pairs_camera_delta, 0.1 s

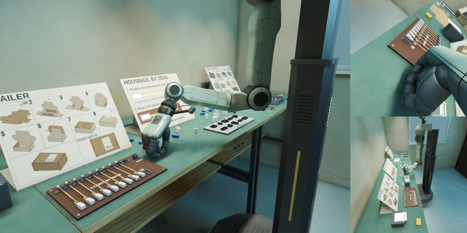R -62 155 874, 2 96 26, -61 22 -76, 0, tips 22 46 129, 25 66 131, 8 52 86, -13 49 76. Base. Camera 1157, -2 -96 -26

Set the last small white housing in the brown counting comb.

position x=+0 y=-7 z=-2 grip=+1 thumb thumb_x=+1 thumb_y=+5 thumb_z=-2 index index_x=+1 index_y=-5 index_z=-3 middle middle_x=+0 middle_y=+0 middle_z=-4 ring ring_x=+0 ring_y=+0 ring_z=-2 | base forward=+0 left=+0 turn_left=+0.0
